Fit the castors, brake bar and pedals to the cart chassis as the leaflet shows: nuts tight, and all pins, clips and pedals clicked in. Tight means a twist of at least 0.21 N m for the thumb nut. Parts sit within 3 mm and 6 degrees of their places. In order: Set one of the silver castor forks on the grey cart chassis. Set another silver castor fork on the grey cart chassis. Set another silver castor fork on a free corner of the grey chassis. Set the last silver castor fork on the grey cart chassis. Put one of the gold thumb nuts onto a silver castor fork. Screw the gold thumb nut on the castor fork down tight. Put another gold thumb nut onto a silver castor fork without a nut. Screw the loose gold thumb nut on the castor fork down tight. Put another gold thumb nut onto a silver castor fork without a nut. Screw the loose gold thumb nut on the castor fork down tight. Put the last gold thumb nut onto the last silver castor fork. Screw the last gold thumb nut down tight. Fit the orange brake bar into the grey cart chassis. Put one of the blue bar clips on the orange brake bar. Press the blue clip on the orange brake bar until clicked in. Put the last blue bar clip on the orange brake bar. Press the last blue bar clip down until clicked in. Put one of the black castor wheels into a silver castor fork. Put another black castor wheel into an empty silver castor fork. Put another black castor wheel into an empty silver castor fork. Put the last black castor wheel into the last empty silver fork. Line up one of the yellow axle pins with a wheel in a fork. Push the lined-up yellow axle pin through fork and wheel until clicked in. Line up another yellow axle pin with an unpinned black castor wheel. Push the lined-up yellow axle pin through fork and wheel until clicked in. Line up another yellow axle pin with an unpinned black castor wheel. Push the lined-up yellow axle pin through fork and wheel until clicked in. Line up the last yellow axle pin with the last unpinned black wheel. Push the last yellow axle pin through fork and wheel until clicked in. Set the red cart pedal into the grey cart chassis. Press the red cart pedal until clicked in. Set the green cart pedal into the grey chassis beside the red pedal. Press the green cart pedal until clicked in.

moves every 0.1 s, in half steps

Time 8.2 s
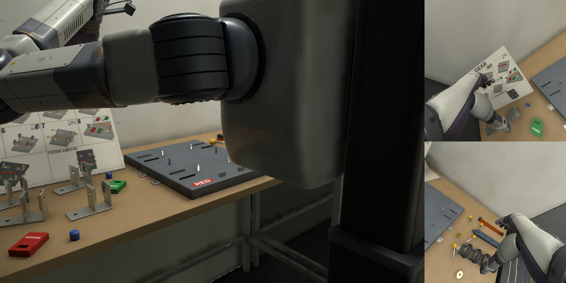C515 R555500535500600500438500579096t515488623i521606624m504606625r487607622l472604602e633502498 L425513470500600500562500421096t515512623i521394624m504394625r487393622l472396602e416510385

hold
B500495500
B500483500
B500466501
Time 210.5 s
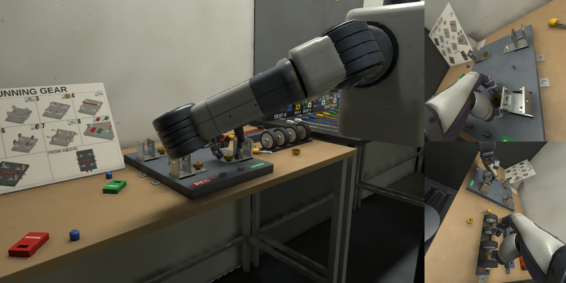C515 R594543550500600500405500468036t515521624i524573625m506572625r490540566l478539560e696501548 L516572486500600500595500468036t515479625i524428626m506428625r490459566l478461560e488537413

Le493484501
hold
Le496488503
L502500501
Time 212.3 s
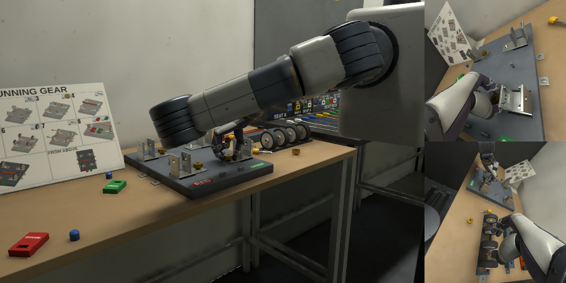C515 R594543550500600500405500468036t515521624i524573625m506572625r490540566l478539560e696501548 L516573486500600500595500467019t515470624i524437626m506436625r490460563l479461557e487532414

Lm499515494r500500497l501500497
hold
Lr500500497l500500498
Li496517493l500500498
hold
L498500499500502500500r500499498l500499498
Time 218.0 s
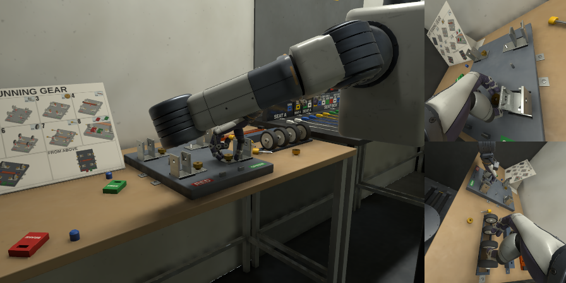C515 R594543550500600500405500468036t515521624i524573625m506572625r490540566l478539560e696501548 L516573486500600500595500467034t515478624i524429626m506428625r490460566l479461559e487532414

L500498500
Lt500496500i500506500m500504500
Lt500496500i500506500m500504500
Lt500496500i500506500m500504500
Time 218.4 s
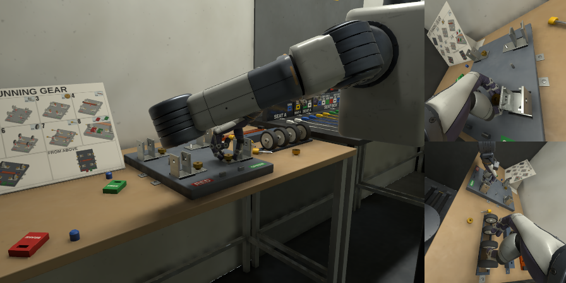C515 R594543550500600500405500468036t515521624i524573625m506572625r490540566l478539560e696501548 L516573486500600500594500467024t515474624i524436626m506434625r490460566l479461559e487532414

Lt500501500i499501500m500504500
Lm500504500
Lt501493498i499506498m500502499
Lt502480495i498513497m500507497r500499498l500499498
Lt502474492i498515495m500510495r500500497l501500497
Ll501500497
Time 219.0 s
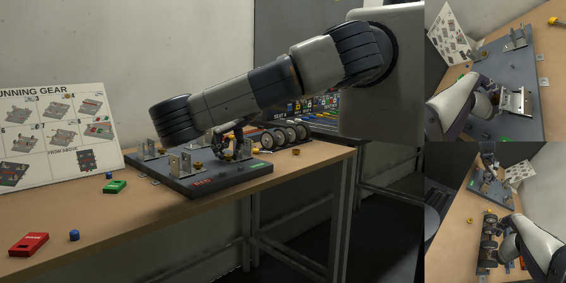C515 R594543550500600500405500468036t515521624i524573625m506572625r490540566l478539560e696501548 L516573486500600500594500467020t515472624i524438626m506436625r490460564l479461558e487532414

Lt502476492i498515495m500511496r500500497l501500497
Lt502474491i497515495m499512495r500500497
Lt502473490l500500498
Li497516494r500500497l500500498
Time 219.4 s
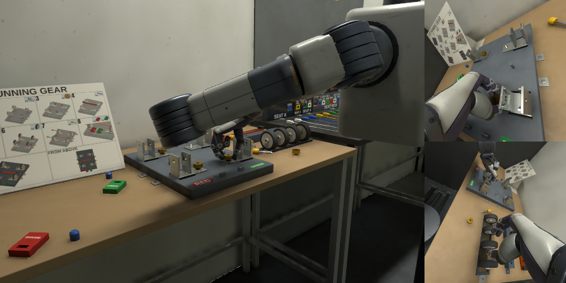C515 R594543550500600500405500468036t515521624i524573625m506572625r490540566l478539560e696501548 L516573486500600500594500467019t515471624i524438626m505436625r490460560l479461555e487532414

Lt503470488i497518493m500514494l500500498
Lt503468487i497519493m500515494r500499497l500499498
L498500499500512500500m500515493
L498500499500524500500l500499499
L499500497502530501500i495517493r499499499l500499499
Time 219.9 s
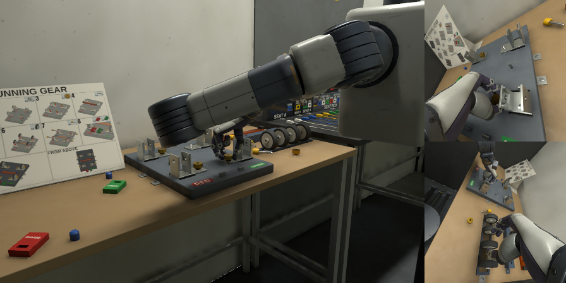C515 R594543550500600500405500468036t515521624i524573625m506572625r490540566l478539560e696501548 L516573486500600500592500460018t516471624i526440626m505437625r490459557l479460552e486531412

L499500497502532501500
L498500499500532500500
L498500499500534500500t499468487r500498499l500499499
L498500499500532500500
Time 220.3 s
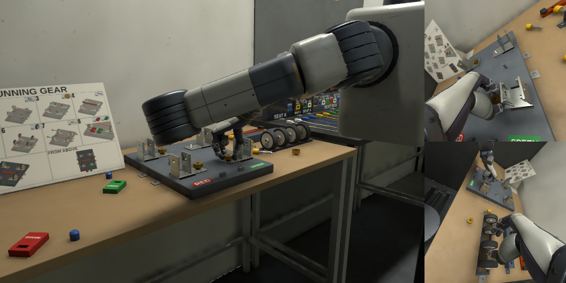C515 R594543550500600500405500468036t515521624i524573625m506572625r490540566l478539560e696501548 L516573486500600500582500442018t519471624i523438626m505438624r490458557l478459551e484529406

L500500500500534500500i497519492m501512494e491478466
L500500500500532500500
L500500500500532500500t496468486m501511495
L500500500500534500500
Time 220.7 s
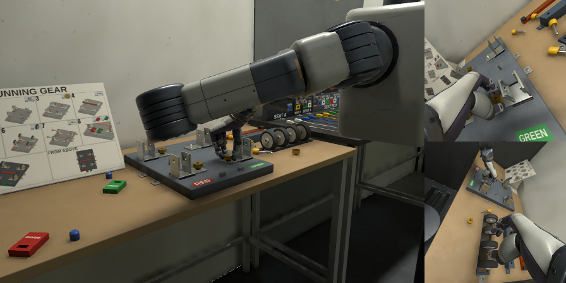C515 R594543550500600500405500468036t515521624i524573625m506572625r490540566l478539560e696501548 L516573486500600500568500426018t520471624i523438626m506439624r490457556l478458551e483525399

L500500500500532500500
L500500500500526500500
L502500501500518500500t493468486
L502500501500514500500
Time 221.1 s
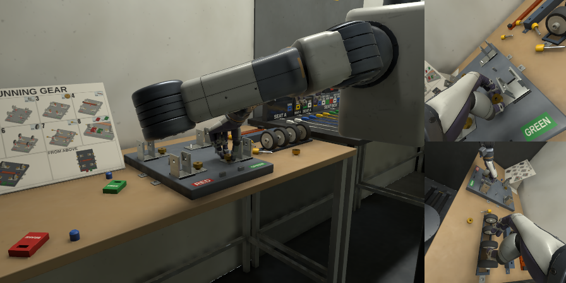C515 R594543550500600500405500468036t515521624i524573625m506572625r490540566l478539560e696501548 L516573486500600500554500416018t520471624i523437626m506438624r490457556l478458551e483523395

L502500501500512500500
L502500501500512500500
L500500500500512500500t491468486
L500500500500512500500
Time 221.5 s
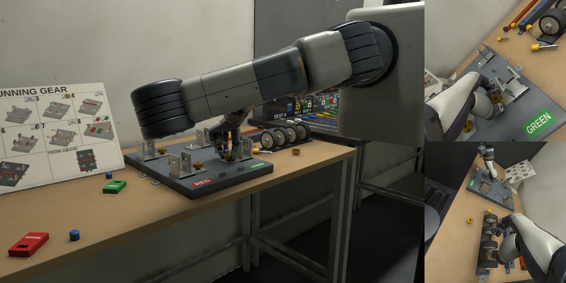C515 R594543550500600500405500468036t515521624i524573625m506572625r490540566l478539560e696501548 L516573486500600500548500412018t520471624i523437626m506438624r490457556l478458551e483523393

L500500500500512500500
L502500501500512500500
L502500501500512500500t490468486m500510496
L502500501500512500500
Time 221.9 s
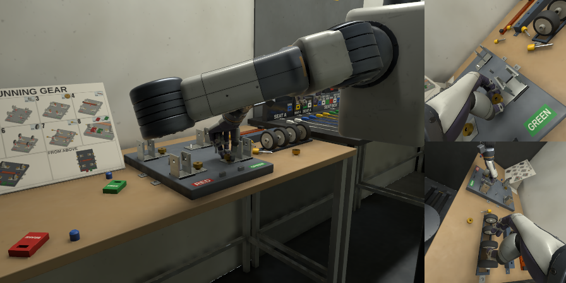C515 R594543550500600500405500468036t515521624i524573625m506572625r490540566l478539560e696501548 L516573486500600500542500409018t519471624i523437626m506438624r490457556l478458551e483522392

L502500501500514500500
L500500500500514500500t489468486
L500500500500498500500
hold
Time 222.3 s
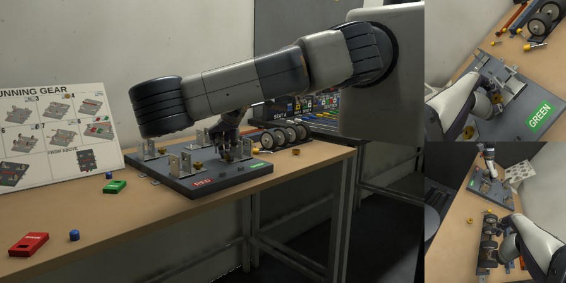C515 R594543550500600500405500468036t515521624i524573625m506572625r490540566l478539560e696501548 L516573486500600500538500407019t517471624i523437626m506438624r490457556l478458551e483521390

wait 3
Lt495476491i499516495m500508497
Lt497491498i500505499m500503499
Lt500501500i500499500m500499500
Lt500503500i499497500m500497500
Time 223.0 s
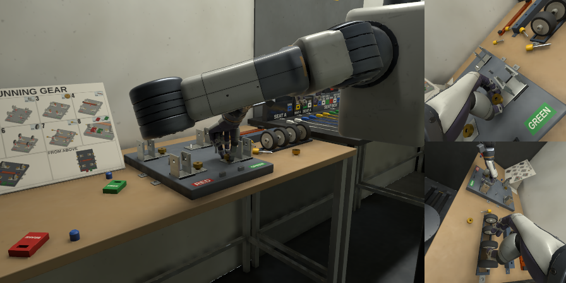C515 R594543550500600500405500468036t515521624i524573625m506572625r490540566l478539560e696501548 L516573486499600500540500408021t516473625i523436626m506437625r490457556l478458551e483522391

Lt499504500i499495500m500495500
Lt498511499i499487499m500487500r500502504l500502504
Li500490499m501488500r500501503l500501503
Lt499505500i501494499m501493500r500502507l501502506
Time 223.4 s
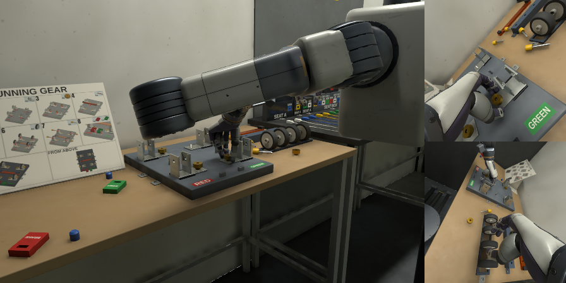C515 R594543550500600500405500468036t515521624i524573625m506572625r490540566l478539560e696501548 L516573486499600500539500408042t515482624i522425625m506426625r490459559l478460553e483522391

Lr500500504l501500503
Lr500500504l500500503
Lt500499500r500500502l500500502
Lr500500502
Lr500500502
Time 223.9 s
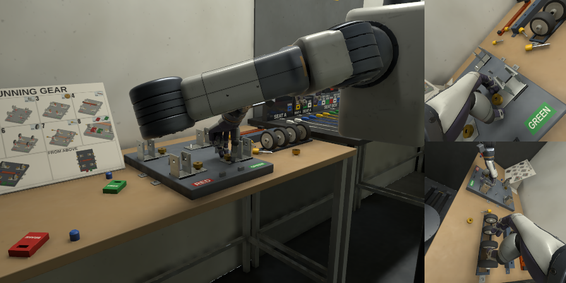C515 R594543550500600500405500468036t515521624i524573625m506572625r490540566l478539560e696501548 L516573486499600500539500408043t515482624i523424625m507424625r490459565l478460558e483522391

Lr500500502l501500501
L500496500r500501501
L500478500r500501501
L504452502l500501501
L515420510500498500500
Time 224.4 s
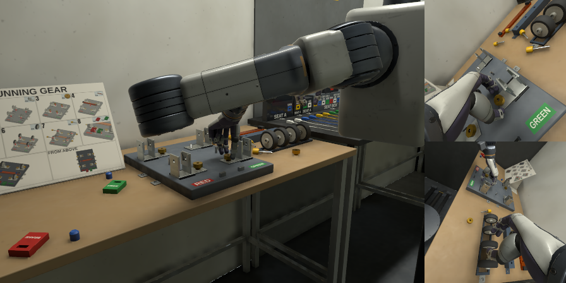C515 R594543550500600500405500468036t515521624i524573625m506572625r490540566l478539560e696501548 L516569486500600500539500408043t515482624i523424625m507424625r490460566l479461559e482520391

L535402523500496500500e487458559
L568414543500492500500e492466609
L599444561500490500500e507484653
L617482574498488499500e524504676
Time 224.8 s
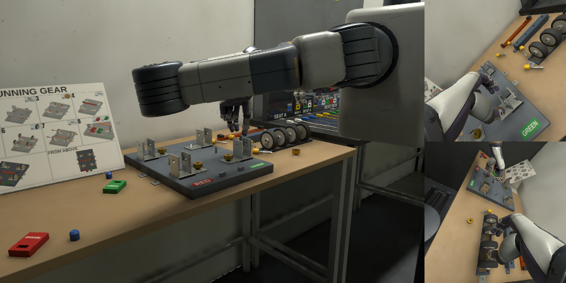C515 R594543549500600500405500468036t515521624i524573625m506572625r490540566l478539560e696501548 L527553493500600500544501410043t515482624i523424625m507424625r490460566l479461560e481514410

L620504577498486499500e547514679
L617522574500486500500e566522666
L620530573500486500500e578530652
L618542572500486500500e589534636
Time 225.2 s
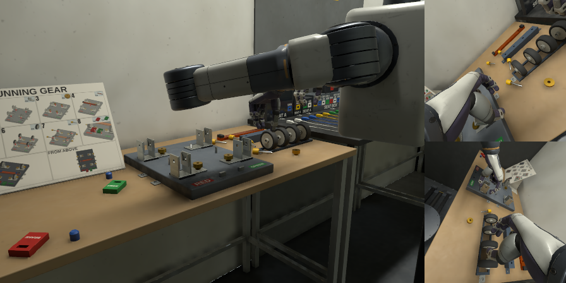C515 R594543550500600500405500468036t515521624i524573625m506572625r490540566l478539560e696501548 L550556507500600500552500415043t515482624i523424625m507424625r490460566l479461560e493518442

L615548570500486500500e599532621
L611554568502488501500e602532602
L603558562502490501500e599534582
L574556544500492500500e575534551
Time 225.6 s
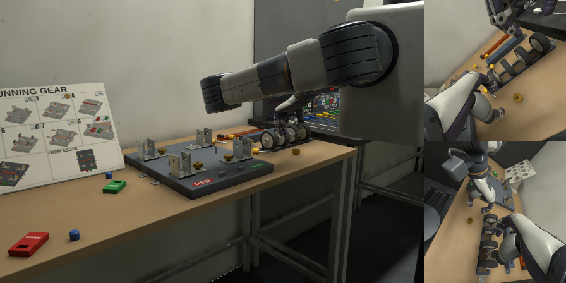C515 R594543550500600500405500468036t515521624i524573625m506572625r490540566l478539560e696501548 L572566521499600500559500419043t515482624i523424625m507424625r490460566l479461560e513524464

L540548523e541528522
L513530509e513514505
L503516504503500499500
hold
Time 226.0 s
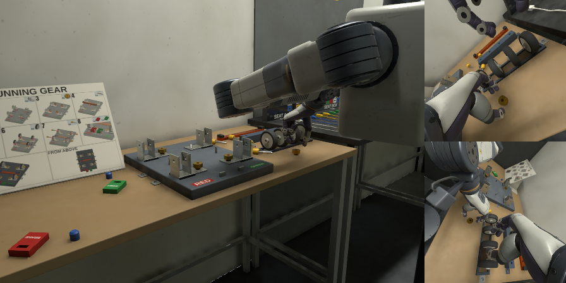C515 R594543550500600500405500468036t515521624i524573625m506572625r490540566l478539560e696501548 L578573524500600500561500421043t515482624i523424625m507424625r490460566l479461560e519528467

L500502500
hold
L500500500
hold
hold
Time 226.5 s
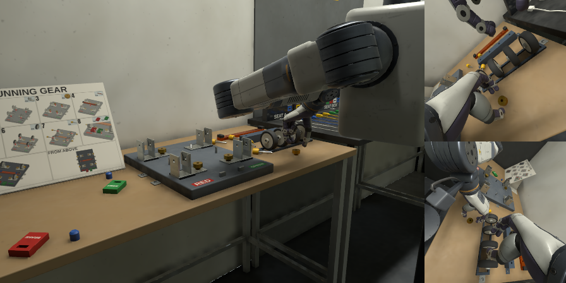C515 R594543550500600500405500468036t515521624i524573625m506572625r490540566l478539560e696501548 L578574524500600500561500421043t515482624i523424625m507424625r490460566l479461560e518528467

L499512502
L496524503498498499500
L496534503e503528490
L496536503e508542486
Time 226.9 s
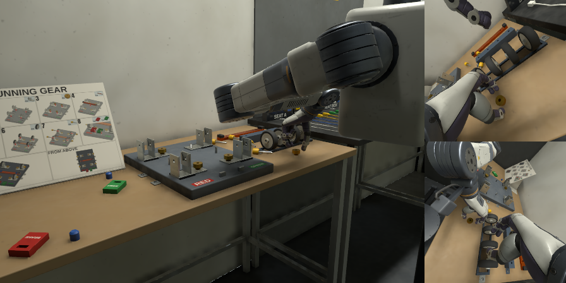C515 R594543550500600500405500468036t515521624i524573625m506572625r490540566l478539560e696501548 L577578524500600499562499421043t515482624i523424625m507424625r490460566l479461560e519531466

L499530502e508538486
L500520500
hold
L500504500
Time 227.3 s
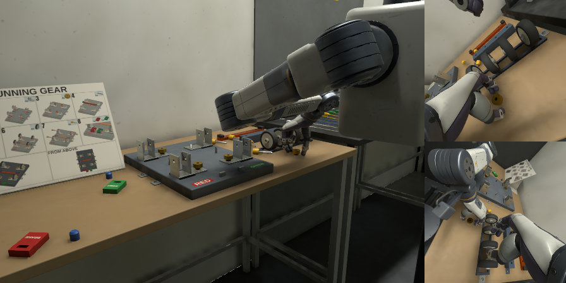C515 R594543550500600500405500468036t515521624i524573625m506572625r490540566l478539560e696501548 L577582525500600499562499421043t515482624i523424625m507424625r490460566l479461560e520536464

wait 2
Lt500495500i500504500m500504500
hold
Li500504500m500504500
Lt500496500i500504500m500504500
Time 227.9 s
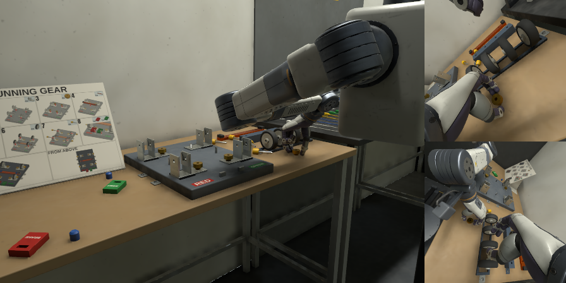C515 R594543550500600500405500468036t515521624i524573625m506572625r490540566l478539560e696501548 L577582525500600499562499421035t515478624i523428625m507428625r490460566l479461560e520536464

Lt500496500i500504500m500504500
Li500504500m500504500
Lt500496500i500504500m500504500
Lt500496500i500504500m500504500
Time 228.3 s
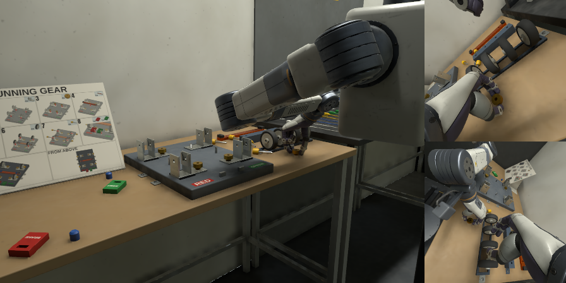C515 R594543550500600500405500468036t515521624i524573625m506572625r490540566l478539560e696501548 L577582525500600499562499421026t515474624i523433625m507433625r490460566l479461560e520536464

Lt500496500i500504500m500504500
Lt500501500i500504500m500501500
Lt500496499i500501500
Lt501488497i499503499m500504499r500500497l500499498
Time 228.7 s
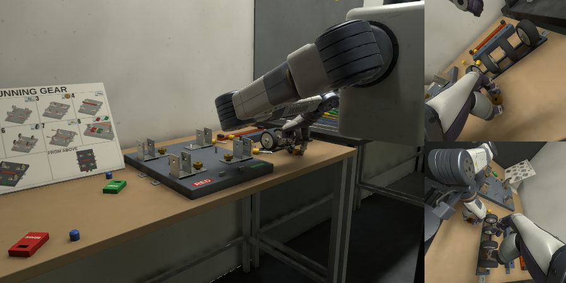C515 R594543550500600500405500468036t515521624i524573625m506572625r490540566l478539560e696501548 L577582525500600499562499421024t515474625i524436625m507435625r490460566l479461560e520536464

Lt502480494i499506497m499507497l501500497
Li499508498m499508497r500500497l501499497
L500488500i499510498m499509497r500500497l501499497
L500466500i499510497r500500497
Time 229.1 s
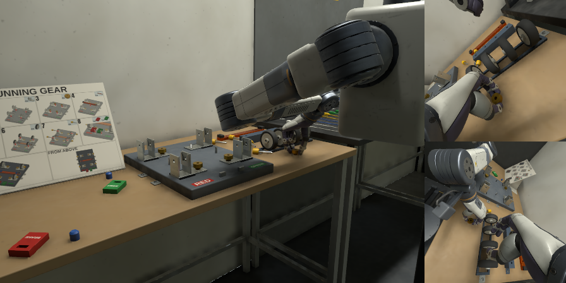C515 R594543550500600500405500468036t515521624i524573625m506572625r490540566l478539560e696501548 L577581525500600499562499421020t516470624i524435626m506435625r490460563l479460556e520536464

L496432500t501484495r500500497l500500498
L487400500r500500497l500500498e481440515
L462390500e454392510
L426398499t501483495i498509498r500499497l500499498e430356490
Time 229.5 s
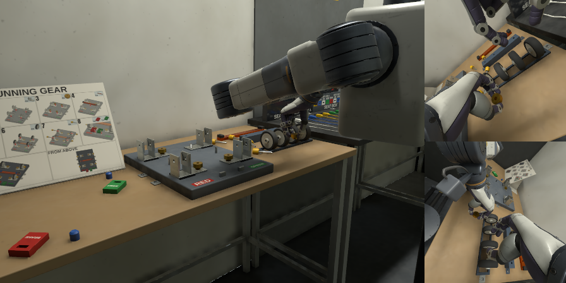C515 R594543550500600500405500468036t515521624i524573625m506572625r490540566l478539560e696501548 L574565525500600500561500421020t515470624i524436625m506436625r490460559l479460554e516524466

L392420499e413384454
L374440499e413430429
L365460498i499509497r499499499l500499498e420468417
L362476499e430480415
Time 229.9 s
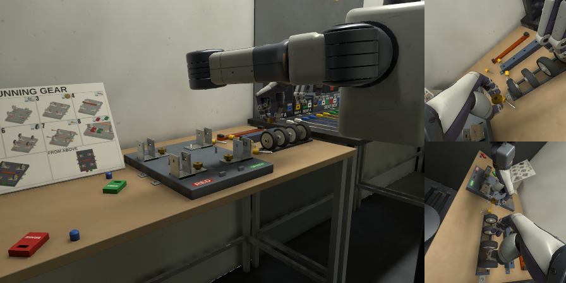C515 R594543550500600500405500468036t515521624i524573625m506572625r490540566l478539560e696501548 L552552524500600500561499421020t515470624i523436625m506436625r490459557l478459552e500508455

L360486500e438496413
L360492500r500499499e447512413
L358500499502500501500e455514415
L360506500e463508421
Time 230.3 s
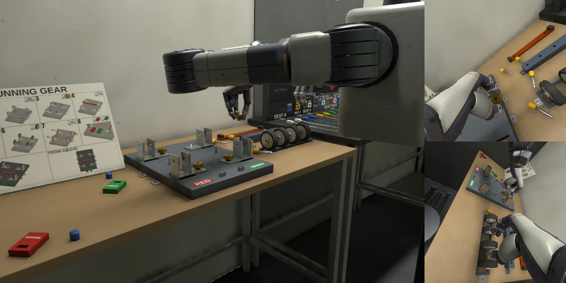C515 R594543550500600500405500468036t515521624i524573625m506572625r490540566l478539560e696501548 L524550525500600500561500421020t515470624i524436625m506436625r490458556l478458551e489508438

L362516499e472508433
L364522500e479512441
L367536499e484516449
L376552500e489518460
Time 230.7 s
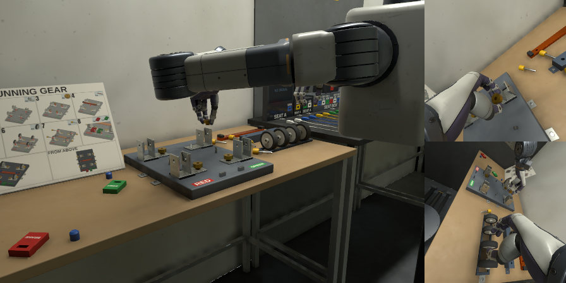C515 R594543550500600500405500468036t515521624i524573625m506572625r490540566l478539560e696501548 L497554525500600500561500421020t515470624i524436625m506436625r490458556l478458551e484510426

L403564499
L450562501
L488548501
L502528501
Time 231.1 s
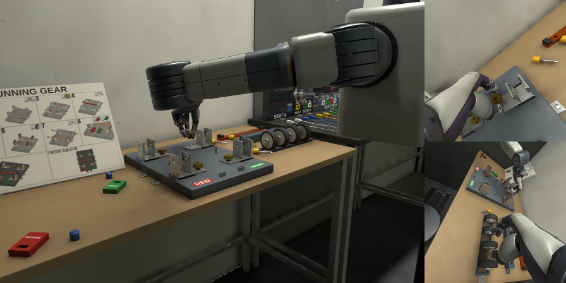C515 R594543550500600500405500468036t515521624i524573625m506572625r490540566l478539560e696501548 L484566525500600500561500421020t515470624i524436625m506436625r490458556l478458551e484515423

L502510501
L500504500
hold
hold
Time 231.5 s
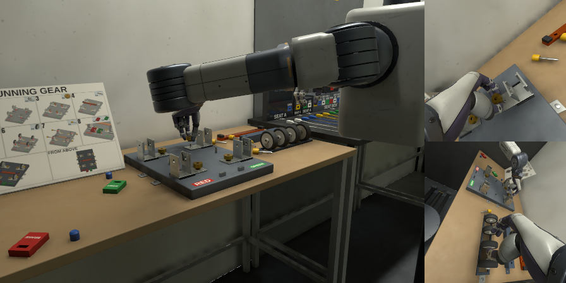C515 R594543550500600500405500468036t515521624i524573625m506572625r490540566l478539560e696501548 L485567525500600500562500421020t515470624i524436625m506436625r490458556l478458551e484516423

L502498501
hold
hold
Lt500483495i498509497m501509496r500499500
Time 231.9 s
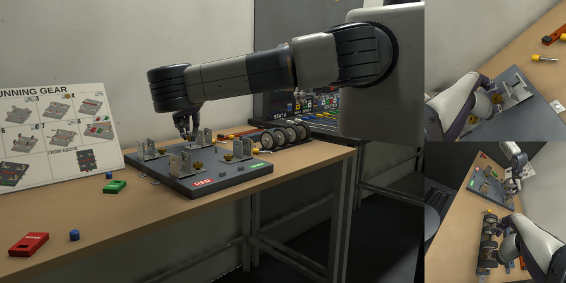C515 R594543550500600500405500468036t515521624i524573625m506572625r490540566l478539560e696501548 L485567525500600500562500421020t515470624i524436625m506436625r490458556l478458551e484516423

hold
L502500501500498500500
L504502500
L504508500
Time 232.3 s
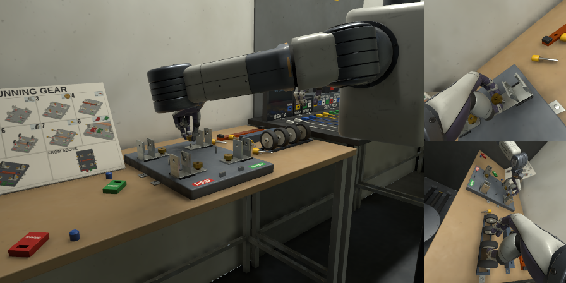C515 R594543550500600500405500468036t515521624i524573625m506572625r490540566l478539560e696501548 L485568525500600500562500422020t514471624i523436625m507436625r490457556l478458551e484516423

L503512499
L500512500
L500512500
L500512500
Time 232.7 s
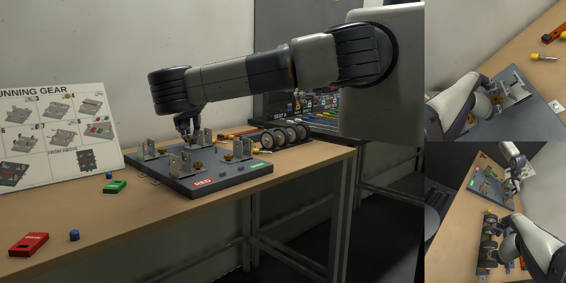C515 R594543550500600500405500468036t515521624i524573625m506572625r490540566l478539560e696501548 L485570525500600500562500422020t514471624i523436625m507436625r490457556l478458551e484517423

L500512500
L500514500
L500512500
L501508498t503483495
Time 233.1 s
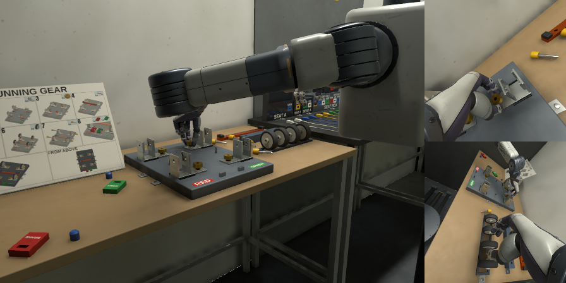C515 R594543550500600500405500468036t515521624i524573625m506572625r490540566l478539560e696501548 L485572525500600500562500422020t514471624i523436625m507436625r490457556l478458551e485518423

hold
hold
L500500500
hold
hold
hold
L500500500
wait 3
Lt503483495i499508498m499508497
Lt502492498i500504499m499504499
L503502499t500501500i500499500m500499500
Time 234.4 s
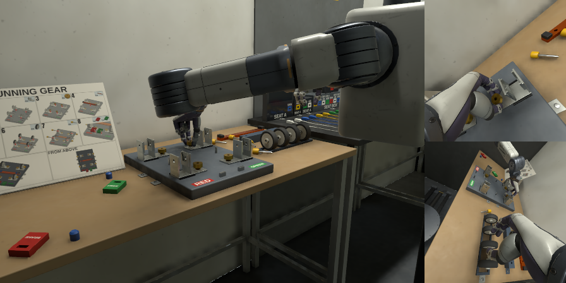C515 R594543550500600500405500468036t515521624i524573625m506572625r490540566l478539560e696501548 L485572525500600500562500422021t514471624i524436625m506435625r490457556l478458551e485518423

Lt500503500i500498500m501498500
Lt500504500i499496500m501496500
Lt500507500i500493500m500494500r500501502l500501502
L500502500i500493500m499493500r500503504l500501503
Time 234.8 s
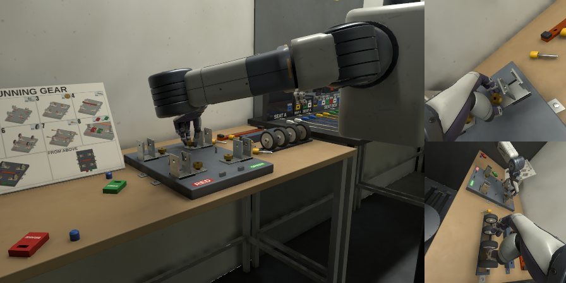C515 R594543550500600500405500468036t515521624i524573625m506572625r490540566l478539560e696501548 L485572525500600500562500422032t514477624i523430625m507430625r490458557l478459552e485519423

Lt501503500i500496500m499496500r500502506l501502506
Li500499500m500499500r500501504l500501504
Lm500501500
Lr500500502l500500502
hold
Lr500500502
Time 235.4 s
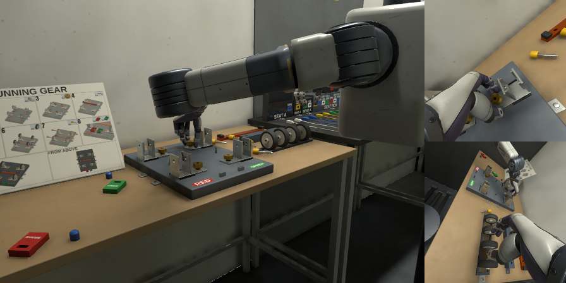C515 R594543550500600500405500468036t515521624i524573625m506572625r490540566l478539560e696501548 L485572525500600500562500422036t515479624i523427625m506428625r490459564l478460558e485519423

L500498500r500500502l501500502
L499498502r500500502
L501496503
L501498503500498500500r500500501l500501501
hold
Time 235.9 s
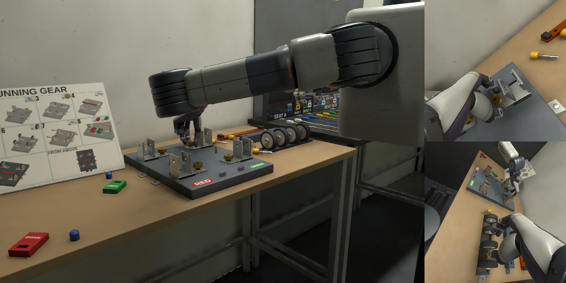C515 R594543550500600500405500468036t515521624i524573625m506572625r490540566l478539560e696501548 L485572525500600500562500422036t515479624i523427625m506428625r490460566l479461559e485519424

hold
L480500508500502500500
L463500514
L459500517500502500500
